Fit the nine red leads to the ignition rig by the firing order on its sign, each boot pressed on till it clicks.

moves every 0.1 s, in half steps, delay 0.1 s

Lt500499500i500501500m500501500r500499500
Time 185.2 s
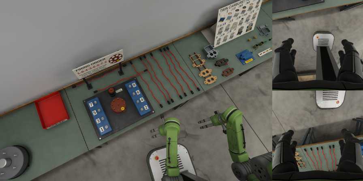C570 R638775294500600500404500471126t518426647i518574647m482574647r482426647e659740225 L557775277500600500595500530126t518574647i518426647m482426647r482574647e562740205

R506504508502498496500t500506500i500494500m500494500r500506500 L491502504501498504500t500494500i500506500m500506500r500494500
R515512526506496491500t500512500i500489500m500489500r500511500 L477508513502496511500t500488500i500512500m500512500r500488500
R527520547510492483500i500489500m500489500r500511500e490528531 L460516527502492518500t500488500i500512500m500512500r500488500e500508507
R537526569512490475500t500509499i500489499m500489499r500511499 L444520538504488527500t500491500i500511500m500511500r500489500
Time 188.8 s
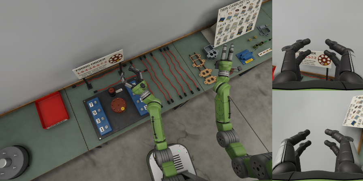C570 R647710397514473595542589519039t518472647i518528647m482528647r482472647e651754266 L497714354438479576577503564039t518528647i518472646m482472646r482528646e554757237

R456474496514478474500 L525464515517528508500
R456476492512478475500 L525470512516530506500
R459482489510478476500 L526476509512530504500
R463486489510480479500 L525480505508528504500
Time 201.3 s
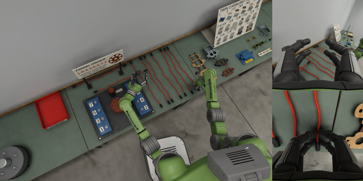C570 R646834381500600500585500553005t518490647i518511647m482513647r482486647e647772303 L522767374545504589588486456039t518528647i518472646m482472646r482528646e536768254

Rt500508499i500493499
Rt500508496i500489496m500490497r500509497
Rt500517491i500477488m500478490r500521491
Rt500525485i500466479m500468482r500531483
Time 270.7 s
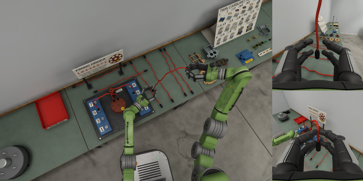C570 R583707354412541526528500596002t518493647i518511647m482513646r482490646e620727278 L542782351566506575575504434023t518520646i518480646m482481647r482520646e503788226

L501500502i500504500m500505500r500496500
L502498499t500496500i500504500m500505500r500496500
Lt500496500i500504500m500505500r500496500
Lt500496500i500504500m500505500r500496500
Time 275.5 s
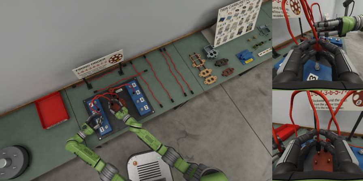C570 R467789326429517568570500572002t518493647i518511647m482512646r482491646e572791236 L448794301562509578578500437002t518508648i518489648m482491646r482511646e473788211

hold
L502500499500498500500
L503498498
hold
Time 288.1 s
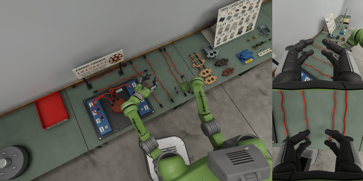C570 R601808365484597519586504551039t518472647i518528647m482528647r482472647e636773285 L534735352551526582585500447022t519519646i518481646m482481647r482519647e534773256

R556534511478506481500
R542538508484504487500
R528538505490502492500
R516534502495502496500
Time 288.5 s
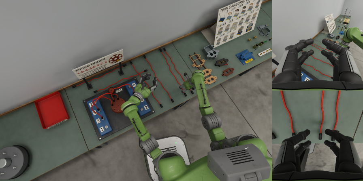C570 R613815368498600502588501547039t518472647i518528647m482528647r482472647e636769294 L534735352551526582585500447022t519519646i518481646m482481647r482519647e534773256

R504526499499500498500
R502514499
R502504499
R501500497
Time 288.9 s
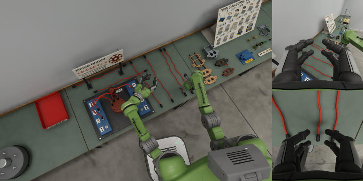C570 R616821368500600499588500547039t518472647i518528647m482528647r482472647e637770295 L534735352551526582585500447022t519519646i518481646m482481647r482519647e534773256

R501500497
hold
hold
R503524498500506500500t500506500i500495500m500495500r500506500
R505550497500510500500
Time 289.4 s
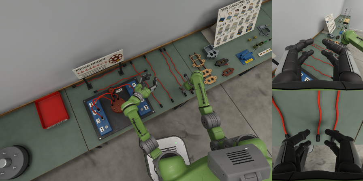C570 R616821368500600500588500547039t518472647i518528647m482528647r482472647e637771295 L534735352551526582585500447022t519519646i518481646m482481647r482519647e534773256

R505554497502508499500t500506500i500495500m500495500
R503542498t500506500i500495500m500495500r500506500
R502530499500502500500t500506500i500495500m500495500r500506500
R501520497t500506500i500495500m500495500r500506500
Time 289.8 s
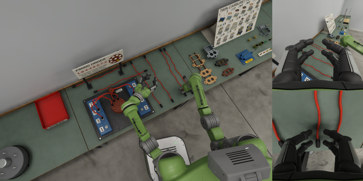C570 R616832368500600500591500542027t518480647i518523647m482523647r482478647e637776294 L534735352551526582585500447022t519519646i518481646m482481647r482519647e534773256

R501510497t500506500i500495500m500495500r500506500
R502504499t500506500i500495500m500495500r500506500
Rt500506500i500495500m500495500r500506500
Rt500506500i500495500m500495500r500506500
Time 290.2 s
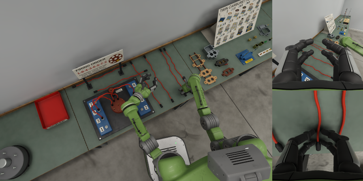C570 R616834368500600500591500542014t518487647i518517647m482517647r482485647e637777294 L534735352551526582585500447022t519519646i518481646m482481647r482519647e534773256

Rt500506500i500495500m500495500r500506500
Rt500506500i500495500m500500499r500501500
Rt500507499i500495500m500500499r500501499
Rt500508499i500493499
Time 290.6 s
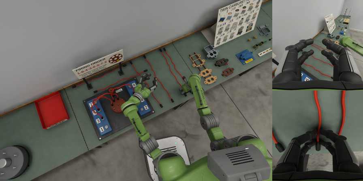C570 R616834368500600500591500541004t518492648i518513647m482515647r482487648e637777294 L534735352551526582585500447022t519519646i518481646m482481647r482519647e534773256

hold
R503506498t500508496i500490496m500492497r500509497
Rt500517491i500477489m500479492r500522491
Rt500525485i500466480m500469484r500532483
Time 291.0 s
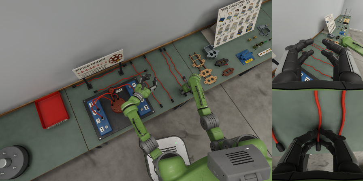C570 R616834368500600500591500542003t518494649i518513648m482515647r482488647e637777294 L534735352551526582585500447022t519519646i518481646m482481647r482519647e534773256

Rt500527484i500464478m500467482r500532481
hold
hold
R503474498501498502500
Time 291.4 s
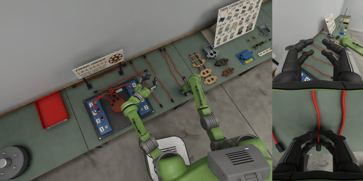C570 R616834368500600500591500542002t518494648i518512648m482514646r482491646e637777294 L534735352551526582585500447022t519519646i518481646m482481647r482519647e534773256

R506444498504498502500
R507424500510494508500t501524486i500467481m500470484r500528484
R507416500513490513500t501523487i500469483m500472486r500526485
R510412500516488516500t501520489i500473486m500476489r500522488e516488484
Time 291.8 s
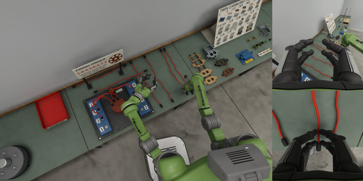C570 R617824368496600504590501544002t518494648i518512648m482514646r482491646e638774291 L534735352551526582585500447022t519519646i518481646m482481647r482519647e534773256

R512410504520486518500t500522488i500470484m500473487r500525486e519494485
R513408505522484521500t500524486i500467481m500470484r500528484e520500486 Le498500504
R512408507522482521500t501526484i500464479m500467482r500531481
R512410504523482520500
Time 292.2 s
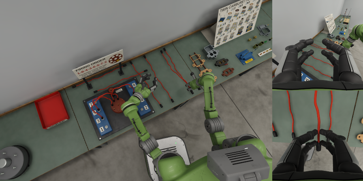C570 R618804370482597518584506554002t518494648i518512648m482514646r482491646e642772287 L534735352551526582585500447022t519519646i518481646m482481647r482519647e534773256

R512408504525484522500
R512408504523484523500m500468482
R512408504522482521500
R511410505523482520500
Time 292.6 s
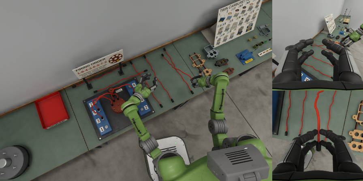C570 R620784371463587532575508565002t518494648i518512648m482514646r482491646e647769285 L534735352551526582585500447022t519519646i518481646m482481647r482519647e534773256

R512410507525484522500
R512410507523484523500
R511410505523484523500 L503506498t500503500i500497500m500497500r500503500
R511410505525484522500e513490508 L511544495503506498500t500509500i500491500m500491500r500508500e507536493
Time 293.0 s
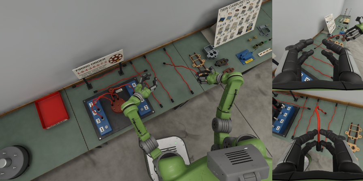C570 R622764373445573540565507576002t518494648i518512648m482514646r482491646e652765287 L534735352551526582585500447022t519519646i518481646m482481647r482519647e534773256

R509410503523482520500e512490507 L520584494507512495500r500508500e517560479
R503410501518482519500 L523600494507514493500e525560469
R494410495515482519500 L524602493507514493500r500503500
R482410488513482515500 L523604494507514495500
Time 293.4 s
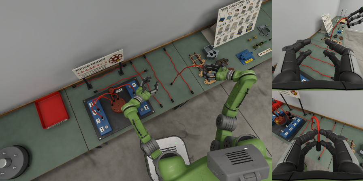C570 R623743374430557543553502584002t518494648i518512648m482514646r482491646e656759291 L538750351558521579581500441039t519528646i518473646m482473647r482527647e537783252

R472410483511482512500 L524604496507514495500
R461410478508482512500 L525600495507514493500
R458412473505482511500 L523598494507514493500
R460422474503484508500 L518590495505512494500
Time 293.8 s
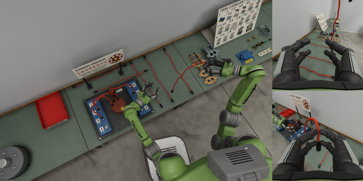C570 R617723371419546536541500591002t518494648i518512648m482514646r482491646e658750297 L544773351566514574574500433040t519528646i518472646m482472647r482528647e542792245

R467438479502486506500 L515572494505510497500
R478456486503490505500 L511550495503508498500
R488470489502494503500 L508532497
R494484492 L505514497500502500500
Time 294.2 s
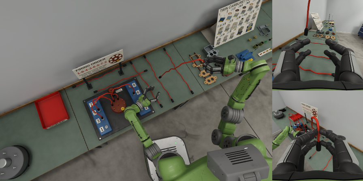C570 R610709367414542528531500595002t518494648i518512648m482514646r482491646e656742300 L547789350572509569569500428040t519528646i518472646m482472647r482528647e544797243

R499492496 L503506498500502500500
R501498497501500502500
hold
hold
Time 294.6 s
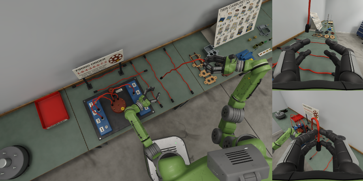C570 R609707366413541527530500595002t518494648i518512648m482514646r482491646e656741301 L548792350573509568568500427040t519528646i518472646m482472647r482528647e544798243

hold
hold
hold
R499498496 L498498497
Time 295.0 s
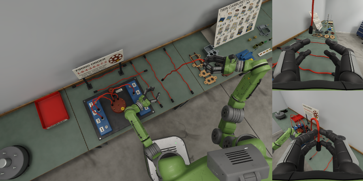C570 R609707366413541527530500595002t518494648i518512648m482514646r482491646e656741301 L548792350573509568568500427040t519528646i518472646m482472647r482528647e544797243

hold
hold
hold
hold
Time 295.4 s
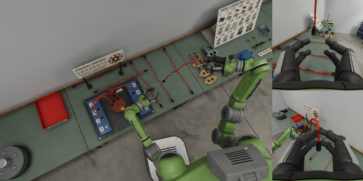C570 R609707366413541527530500595002t518494648i518512648m482514646r482491646e656741300 L548792350573509568568500427040t519528646i518472646m482472647r482528647e544797243

hold
hold
hold
hold
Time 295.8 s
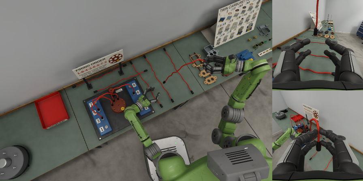C570 R609707366413541527530500595002t518494648i518512648m482514646r482491646e656741300 L548792350573509568568500427040t519528646i518472646m482472647r482528647e544797243

hold
hold
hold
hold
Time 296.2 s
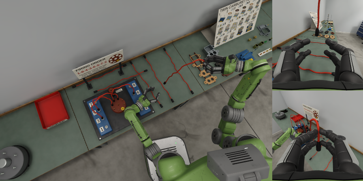C570 R609707366413541527530500595002t518494648i518512648m482514646r482491646e656741300 L548792350573509568568500427040t519528646i518472646m482472647r482528647e544797243

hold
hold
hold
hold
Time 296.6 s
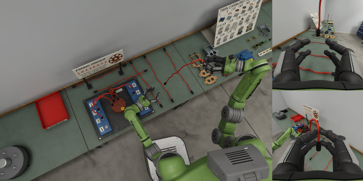C570 R609707366413541527530500595002t518494648i518512648m482514646r482491646e656741300 L548792350573509568568500427040t519528646i518472646m482472647r482528647e544797243

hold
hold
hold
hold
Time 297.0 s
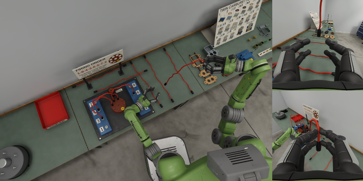C570 R609707366413541527530500595002t518494648i518512648m482514646r482491646e656741300 L548792350573509568568500427040t519528646i518472646m482472647r482528647e544797243

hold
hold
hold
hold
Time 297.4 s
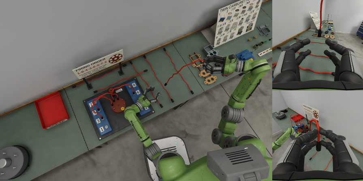C570 R609707366413541527530500595002t518494648i518512648m482514646r482491646e656741300 L548792350573509568568500427040t519528646i518472646m482472647r482528647e544797243

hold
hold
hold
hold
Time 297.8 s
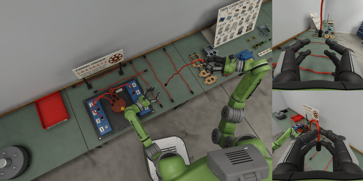C570 R609707366413541527530500595002t518494648i518512648m482514646r482491646e656741300 L548792350573509568568500427040t519528646i518472646m482472647r482528647e544797243

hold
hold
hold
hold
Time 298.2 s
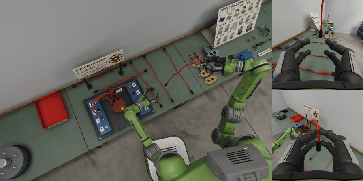C570 R609707366413541527530500595002t518494648i518512648m482514646r482491646e656741300 L548792350573509568568500427040t519528646i518472646m482472647r482528647e544797243

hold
L527482515504500499500t500499500m500502500r500498500
L555464531509500499500
L560460534509500499500t500494498i500509498m500510497r500490497
L553466532507500500500t500498500i500502500m500503500r500498500
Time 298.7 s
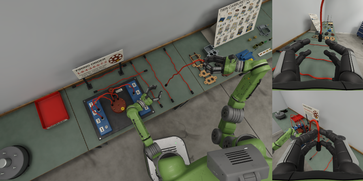C570 R609707366413541527530500595002t518494648i518512648m482514646r482491646e656741300 L553788353573506568568502427039t519527646i518472646m482473647r482527647e545797244

L541474525506500501500t500497500i500504500m500505499r500495499
L530480516504500499500t500490498i500513497m500514496r500486496
L516488506t500499500i500502500m500502500r500498500
L506496501t500502501i500498501m500495501r500505501
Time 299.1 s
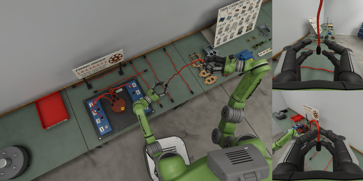C570 R609707366413541527530500595002t518494648i518512648m482514646r482491646e656741300 L563782359573504568568505427028t519522646i518478646m482481645r482519645e546797247

hold
hold
hold
hold
